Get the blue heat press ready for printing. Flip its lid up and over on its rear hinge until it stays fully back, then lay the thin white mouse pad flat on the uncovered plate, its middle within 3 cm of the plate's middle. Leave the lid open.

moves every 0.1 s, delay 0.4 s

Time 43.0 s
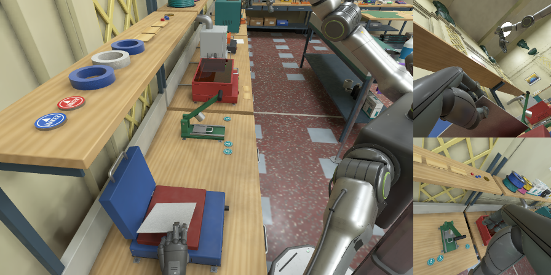C537 R552540525500600500436500577114t518487647i525624648m505625649r485625645l467623622e626548490 L481691365494526596502597474000t517450646i527435649m504435648r488449566l474450560e548662282

L502524496
L502523496
L502522497
L502520497t503477491i497516493
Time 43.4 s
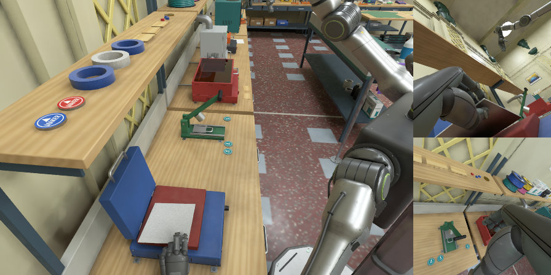C537 R552540525500600500436500577114t518487647i525624648m505625649r485625645l467623622e626548490 L481702362493526596502597474000t517452646i527436649m504436648r488449566l474450560e550671287

L501517498
L501510498
L502504499
hold
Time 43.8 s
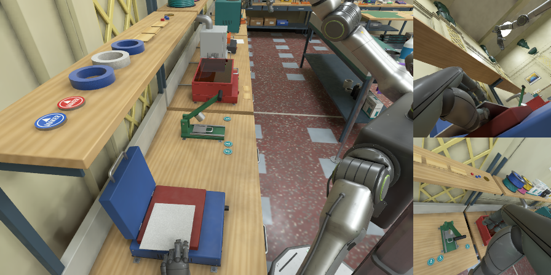C537 R552540525500600500436500577114t518487647i525624648m505625649r485625645l467623622e626548490 L482710360493526596502597474000t517453646i527437648m504436648r488449566l474450560e550678292

hold
hold
Lt502481493i498512494m502512494
Lt501494498i499504498m501504498
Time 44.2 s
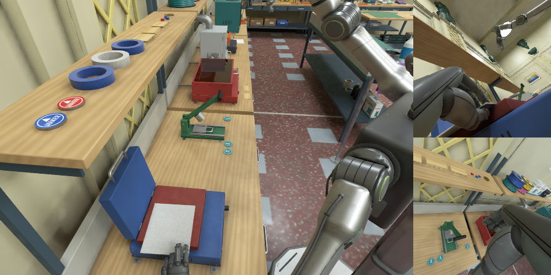C537 R552540525500600500436500577114t518487647i525624648m505625649r485625645l467623622e626548490 L482715360494525596502597475000t517454647i527437648m504437648r488449566l474450560e549681295

Lt500501500i500499500m499500500
Lm499500500
Lt500501500m499500499
Lt500501500i500500499m500500499
Lt500503500i500498500m499498499
